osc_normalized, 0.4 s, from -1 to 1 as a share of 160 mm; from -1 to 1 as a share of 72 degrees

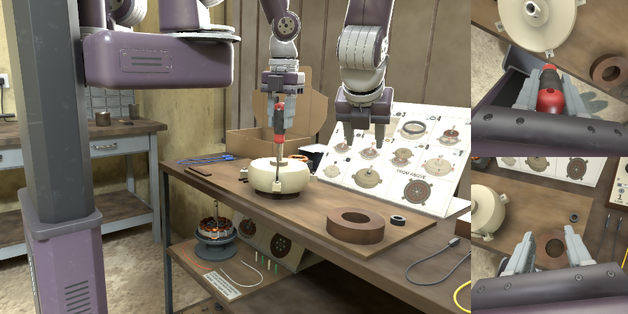R 388 -293 221, 58 28 -76, 45 -89 2, 46. L 355 -75 229, 0 1 -100, 31 -95 -1, 32. Base. Camera -242 -705 352, 57 78 -24, 81 -59 1

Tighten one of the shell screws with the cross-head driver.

[0.000, 0.000, 0.000, 0.000, 0.000, 0.000, 0.02, -0.001, 0.004, 0.040, 0.002, 0.002, 0.337, 0.52, 0.000, 0.000, 0.000]
